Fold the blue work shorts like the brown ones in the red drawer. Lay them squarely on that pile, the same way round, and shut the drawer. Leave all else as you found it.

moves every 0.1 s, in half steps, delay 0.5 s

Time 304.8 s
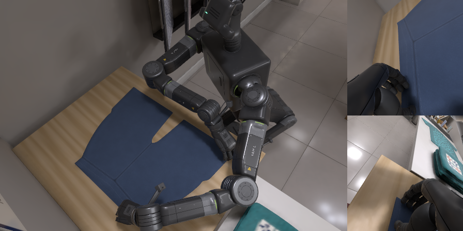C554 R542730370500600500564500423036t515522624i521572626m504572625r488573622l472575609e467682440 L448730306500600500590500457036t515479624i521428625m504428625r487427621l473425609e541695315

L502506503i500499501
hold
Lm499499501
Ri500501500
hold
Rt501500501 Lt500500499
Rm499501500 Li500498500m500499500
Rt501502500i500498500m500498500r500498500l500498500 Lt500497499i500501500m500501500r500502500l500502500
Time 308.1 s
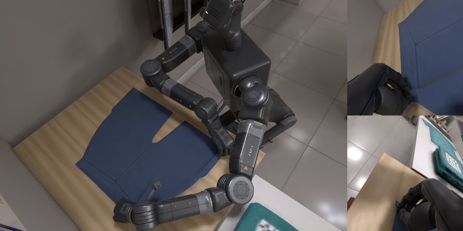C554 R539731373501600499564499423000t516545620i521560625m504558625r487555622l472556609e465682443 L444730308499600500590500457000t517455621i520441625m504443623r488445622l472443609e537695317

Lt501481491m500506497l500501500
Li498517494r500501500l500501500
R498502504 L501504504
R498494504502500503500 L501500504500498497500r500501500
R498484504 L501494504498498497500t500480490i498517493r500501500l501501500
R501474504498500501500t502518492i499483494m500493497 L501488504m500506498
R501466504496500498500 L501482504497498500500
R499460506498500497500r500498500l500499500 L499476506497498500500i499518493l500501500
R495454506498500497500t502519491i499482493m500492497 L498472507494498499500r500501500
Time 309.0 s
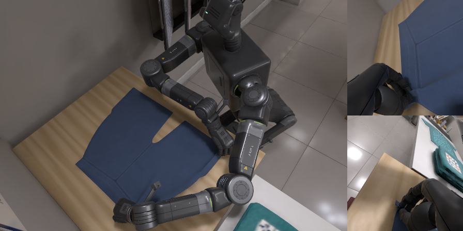C554 R539731373501600500564499423000t516545621i521560625m504558625r487555622l472556609e465682443 L444730308500600500590500457000t518455621i522442626m504444624r488447622l472445609e537695317

R492450509498500497500l500498500e490470510 L495470506494498499500
R491448512496500495500r500498499e485454517 L495468506494496499500t502479490
R490446513496500495500t503520490i498482493e487442515 L493468508494496499500
R487448515496500495500e484440522 L493470510m500506497
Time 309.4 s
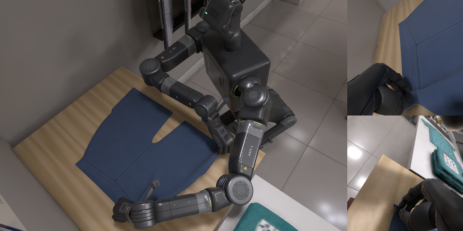C554 R539727373500600499564499423000t516545621i521560626m504557625r487554622l472556609e464680444 L444729308501600499591499458000t517455621i520441626m504446624r488448622l473446609e537694316

R483448518496500495500e485440527 L491472512494498499500i500519492l500501500
R482448519496500495500e486440531 L490468513494496499500r500501500
R480450520m501492496e487444533 L488470514494496499500
R477452523498500497500e487458535 L488470514
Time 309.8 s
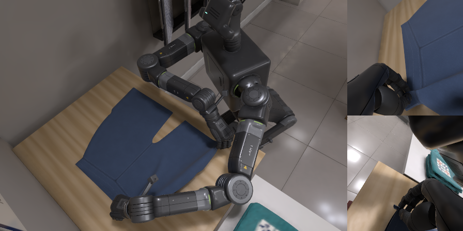C554 R537716374503600497564496423000t515545621i522558625m503556625r487552622l472554609e461671447 L443722309502600495592497461000t517455621i520441626m504446624r488449622l473447609e536691316

R476452524496500495500e484476538 L488472514494498499500
R474454525496500495500e481490540 L487474515494498499500
R471456528496500495500 L483476518494498499500
R469456529496500495500 L482474516494496499500
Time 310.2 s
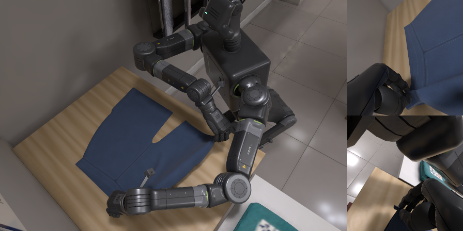C554 R534707377506600495564492423000t515545621i521558626m503556625r487552622l473553609e459662451 L441718310502600492592495462000t517455622i520441626m503446624r488449622l472447609e534690316

R468458530496500495500 L483476518494496499500
R466460531498500497500 L482476519494498499500
R464462532498500497500 L480476520496498501500
R463464534496500495500 L480478520496498501500
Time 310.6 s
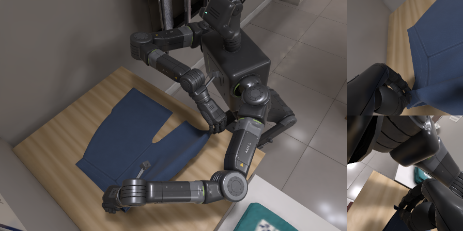C554 R529697381509599492564488424000t515545621i521558626m504556625r487552622l473553609e454655461 L438712313503599489593493464000t517455622i520441626m503446624r488450622l473448609e530687318

R462466537 L479480521494496499500
R461468538498500497500 L479482521494496499500
R459470539498500497500e488508553 L478482524494498499500
R458474537496500495500e489514551 L480482523494498499500
